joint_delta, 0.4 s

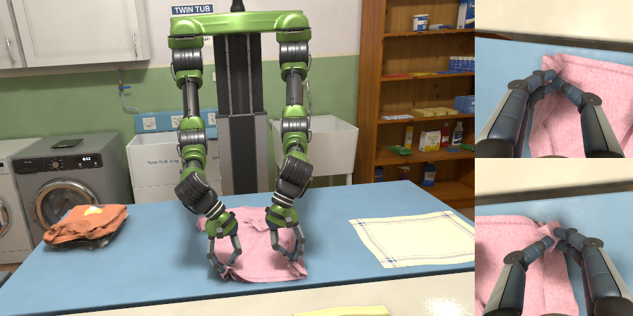R joints -1 36 54 41 -78 81, 734 -138 885, 25 0 -97, 0 -100 0, 0, tips 0 -7 144, 12 7 146, -12 8 146. L joints -13 41 51 26 -73 95, 739 51 901, 24 19 -95, 3 -98 -19, 0, tips 0 6 145, 12 -5 147, -12 -2 145. Torso joints 678. Base. Camera 1541 -138 1458, -95 6 -31, 8 99 -6

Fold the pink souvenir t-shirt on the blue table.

R501500492501506494500t500525485i500480489m500480490 L493509456501535492500t500486493i500513494m500507497 B500500500
